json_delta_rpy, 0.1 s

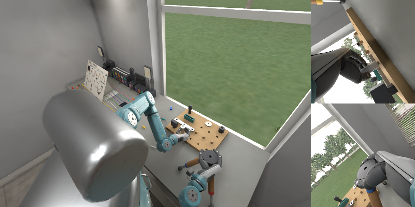R 421 228 233, 8 99 -9, 100 -9 -3, 35, tips 16 21 123, 24 74 124, 7 68 124. L 350 494 77, 17 95 -26, -98 18 0, 18, tips 16 -30 124, 23 -62 125, 6 -62 125. Base. Camera 215 -142 863, -4 76 -65, 100 0 -6

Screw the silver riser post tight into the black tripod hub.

{"right": {"grip": 0.21}, "left": {"position": {"x": 1.3, "y": 0.0, "z": -1.0}, "rotation": {"roll": 0.3, "pitch": 1.0, "yaw": 0.0}, "grip": 0.03}}
